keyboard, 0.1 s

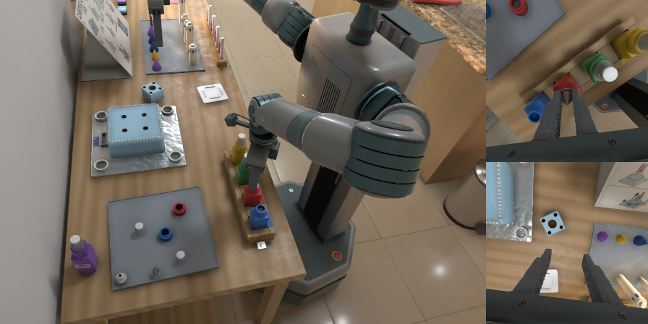R -230 699 1149, 0 100 0, -20 0 98, 56. L 102 795 618, 0 100 -1, 25 1 97, 19. Base. Camera 1767, 7 75 65, 100 -9 0

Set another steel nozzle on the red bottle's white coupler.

L> a1 r3 x18
